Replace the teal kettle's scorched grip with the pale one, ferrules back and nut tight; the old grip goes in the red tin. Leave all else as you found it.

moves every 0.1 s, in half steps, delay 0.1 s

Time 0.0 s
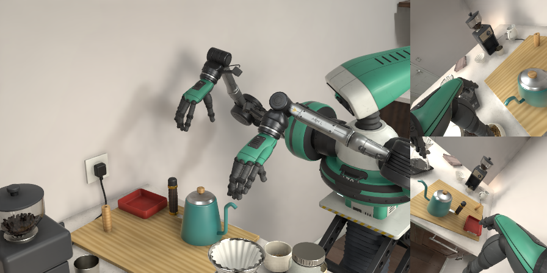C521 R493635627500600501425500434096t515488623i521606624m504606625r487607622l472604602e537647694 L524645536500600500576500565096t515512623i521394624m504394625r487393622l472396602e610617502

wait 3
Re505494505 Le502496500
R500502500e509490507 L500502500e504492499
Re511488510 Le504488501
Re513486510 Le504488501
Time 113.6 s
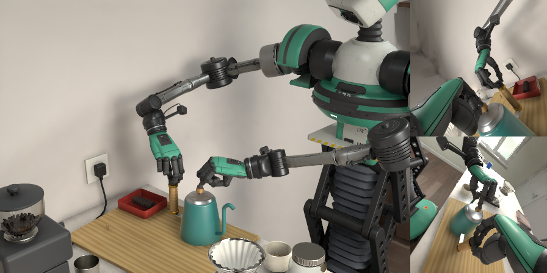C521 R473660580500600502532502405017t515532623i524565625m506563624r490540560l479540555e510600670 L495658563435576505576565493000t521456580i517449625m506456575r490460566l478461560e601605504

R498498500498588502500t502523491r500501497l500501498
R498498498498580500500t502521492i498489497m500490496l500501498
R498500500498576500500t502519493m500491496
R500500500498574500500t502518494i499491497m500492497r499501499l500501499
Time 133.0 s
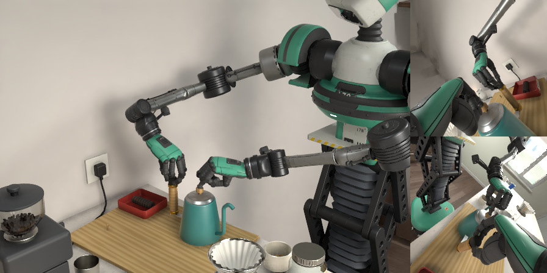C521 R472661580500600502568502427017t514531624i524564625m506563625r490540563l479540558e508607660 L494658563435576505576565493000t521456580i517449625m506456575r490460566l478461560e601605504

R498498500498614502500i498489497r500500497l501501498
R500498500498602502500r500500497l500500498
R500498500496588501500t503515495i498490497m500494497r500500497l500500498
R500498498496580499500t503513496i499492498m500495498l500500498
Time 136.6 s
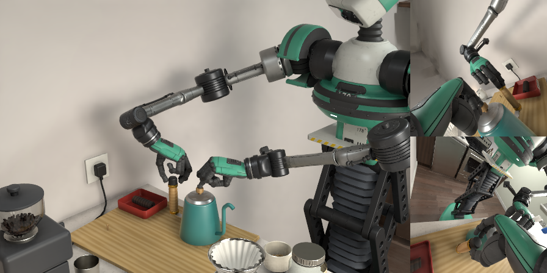C521 R473660580500600500600500507029t515525624i524569625m507569625r490541566l479539559e503606634 L495658563435576505576565493000t521456580i517449625m506456575r490460566l478461560e601605504

R498502500t500503500i500496500m500497500
R500502500t500505500i500495500m500495500
hold
R498502500500504500500t501504499i499498499m500498499
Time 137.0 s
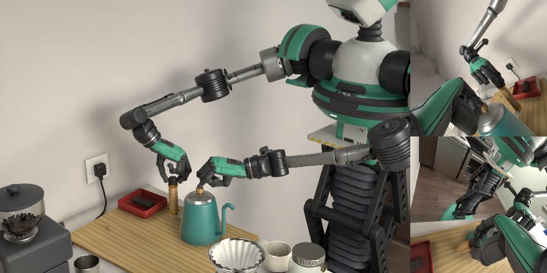C521 R473661580500600501600500507022t515527625i524564625m507565625r490541566l479539559e503606635 L494658563435576505576565493000t521456580i517449625m506456575r490460566l478461560e601605504

R498502500500524500500t502518495i498493498m499494497r500500498l500500498
R496502499500550500500t503528490i498488496m499489495r500500497l501500497
R496500499498580500500t504532486i498485494m499487494
R496500499498604500500t505530487i498484494r500500497l501501497
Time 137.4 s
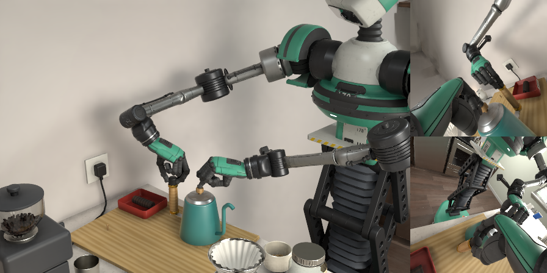C521 R473661580499600501596501472017t514531624i524563625m506563624r490541563l479539557e504608642 L494658563435576505576565493000t521456580i517449625m506456575r490460566l478461560e601605504

R496500501498614500500t505529488i497483494m500487495r500500497e519494612
R496500499498616500500t504526489i497484494l501501498
R496500499498618500500t504523491i498486496m500489496r500500497l500500498
R496500499498614502500t503519494i498488497m499491497l500500498
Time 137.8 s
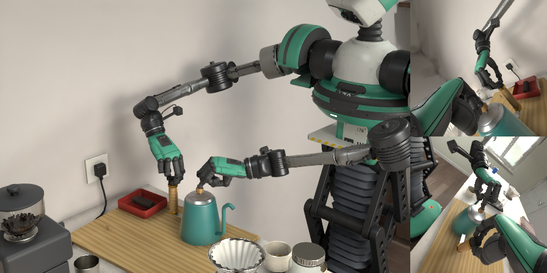C521 R473661580500600501541501409017t514532623i524564625m507563624r490541560l479540554e509605666 L494658563435576505576565493000t521456580i517449625m506456575r490460566l478461560e601605504

R498500500498600502500t503515496i498490498m499493498r500501497l500500498
R498500500498588500500t502511497i498492498m500495498r500501497l500501498 Li501504498
R498500500498582500500t502508498i499494498m500497499
R500502502500578500500t501506498i499495498m500498499r500501498
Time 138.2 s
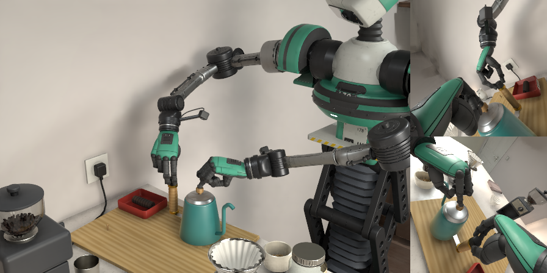C521 R473661580500600501473501404018t515531624i524564626m506563625r490541557l478541551e514596677 L494658563435576505576565493000t521456580i517449625m506456575r490460566l478461560e601605504

R502502500500576500500t501504499i499496499m500499500l500501500
R502502500500578500500i499495499r500501500
R500502500500590500500t502509498i499492498m500496499
R500502500502602500500t502513496i498490497m500494497
